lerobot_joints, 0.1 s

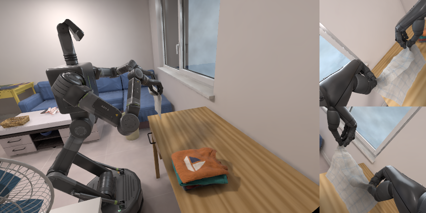R joints 47 16 -42 120 21 -90 33, 477 -5 1056, 28 13 -95, 87 39 31, 0, tips 16 42 122, 20 56 125, 4 56 125, -13 51 122, -28 52 109. L joints 65 62 -57 125 53 -60 40, 478 188 1077, 29 -13 -95, -87 38 -31, 0, tips 15 -42 123, 17 -54 125, 4 -52 125, -12 -47 122, -28 -49 109. Torso joints 337. Base. Camera 288 -955 1362, 19 90 -39, 97 -23 -7
{"right_j1.pos": 47.2, "right_j2.pos": 15.5, "right_j3.pos": -42.2, "right_j4.pos": 120.0, "right_j5.pos": 20.8, "right_j6.pos": -90.3, "right_j7.pos": 33.3, "right_grip.pos": 0, "right_thumb_x.pos": 15.6, "right_thumb_y.pos": 42.0, "right_thumb_z.pos": 122.3, "right_index_x.pos": 20.4, "right_index_y.pos": 56.2, "right_index_z.pos": 125.0, "right_middle_x.pos": 4.1, "right_middle_y.pos": 56.0, "right_middle_z.pos": 124.9, "right_ring_x.pos": -12.6, "right_ring_y.pos": 50.9, "right_ring_z.pos": 121.6, "right_little_x.pos": -27.9, "right_little_y.pos": 52.1, "right_little_z.pos": 109.3, "left_j1.pos": 65.1, "left_j2.pos": 62.5, "left_j3.pos": -57.0, "left_j4.pos": 125.4, "left_j5.pos": 52.8, "left_j6.pos": -59.7, "left_j7.pos": 40.3, "left_grip.pos": 0, "left_thumb_x.pos": 14.8, "left_thumb_y.pos": -42.4, "left_thumb_z.pos": 122.8, "left_index_x.pos": 16.9, "left_index_y.pos": -53.8, "left_index_z.pos": 125.3, "left_middle_x.pos": 3.8, "left_middle_y.pos": -51.6, "left_middle_z.pos": 124.7, "left_ring_x.pos": -12.3, "left_ring_y.pos": -47.4, "left_ring_z.pos": 121.7, "left_little_x.pos": -27.5, "left_little_y.pos": -49.3, "left_little_z.pos": 109.4, "t1.pos": 337.0, "forward.pos": 0.0, "left.pos": 0.0, "turn_left.pos": 0.0}

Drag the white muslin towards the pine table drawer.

{"right_j1.pos": 46.4, "right_j2.pos": 13.1, "right_j3.pos": -44.9, "right_j4.pos": 118.1, "right_j5.pos": 17.6, "right_j6.pos": -90.0, "right_j7.pos": 34.7, "right_grip.pos": 0, "right_thumb_x.pos": 19.1, "right_thumb_y.pos": 65.5, "right_thumb_z.pos": 110.5, "right_index_x.pos": 19.8, "right_index_y.pos": 40.7, "right_index_z.pos": 118.5, "right_middle_x.pos": 4.6, "right_middle_y.pos": 47.0, "right_middle_z.pos": 120.6, "right_ring_x.pos": -12.1, "right_ring_y.pos": 50.2, "right_ring_z.pos": 122.1, "right_little_x.pos": -27.9, "right_little_y.pos": 52.0, "right_little_z.pos": 109.4, "left_j1.pos": 63.5, "left_j2.pos": 65.3, "left_j3.pos": -57.0, "left_j4.pos": 124.6, "left_j5.pos": 54.6, "left_j6.pos": -56.9, "left_j7.pos": 37.8, "left_grip.pos": 0, "left_thumb_x.pos": 18.2, "left_thumb_y.pos": -68.6, "left_thumb_z.pos": 109.6, "left_index_x.pos": 19.9, "left_index_y.pos": -35.7, "left_index_z.pos": 117.3, "left_middle_x.pos": 4.6, "left_middle_y.pos": -44.1, "left_middle_z.pos": 121.5, "left_ring_x.pos": -12.2, "left_ring_y.pos": -48.0, "left_ring_z.pos": 121.7, "left_little_x.pos": -27.0, "left_little_y.pos": -50.0, "left_little_z.pos": 109.4, "t1.pos": 337.0, "forward.pos": 0.1, "left.pos": 0.0, "turn_left.pos": 0.0}
